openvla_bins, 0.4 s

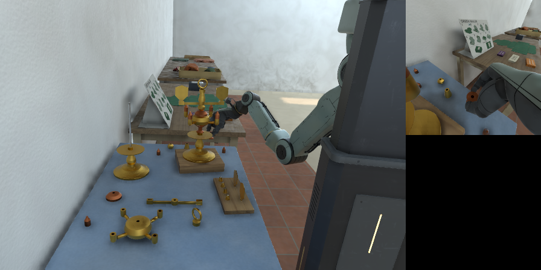R 42 -17 1475, -52 85 10, -39 -34 86, 14, tips 19 33 148, 21 80 150, 8 53 79, -13 49 71. Base. Camera 602, 5 -94 -35

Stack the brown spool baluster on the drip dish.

97 68 96 121 114 121 0 128 128 128 128 128 128 128 129 127 128 128 127 128 128 128
